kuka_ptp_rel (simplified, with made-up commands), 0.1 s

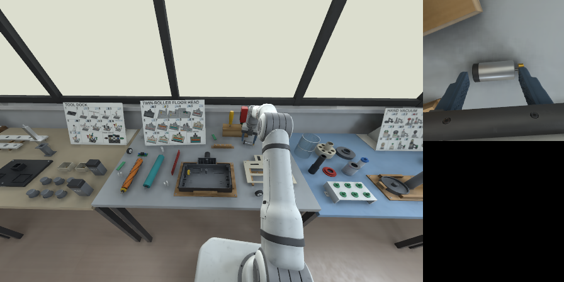R joints 0 57 61 0 63 11, 763 -2 39, 0 0 -100, -19 -98 0, 67. Torso joints 438. Base. Camera 8 160 678, 74 9 -66, 12 -99 0

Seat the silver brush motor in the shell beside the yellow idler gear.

PTP_REL {A1 0.03, A2 0.05, A3 -0.03, A4 0.00, A5 0.05, A6 0.22}
